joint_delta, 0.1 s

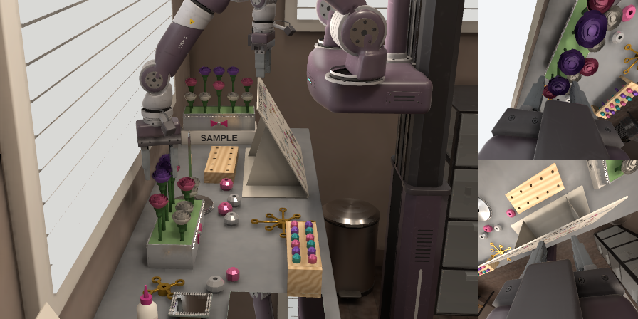R joints 39 21 12 134 0 13 -24, 271 -358 309, 0 0 -100, -26 -97 0, 51. L joints 7 37 48 61 0 35 -82, 495 240 207, -1 0 -100, -97 -25 1, 51. Torso joints 884. Base. Camera 249 1563 741, 5 -93 -35, -100 -5 0

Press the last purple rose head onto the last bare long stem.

R500500500500500500499500 L500460497524500519506540 B500500500
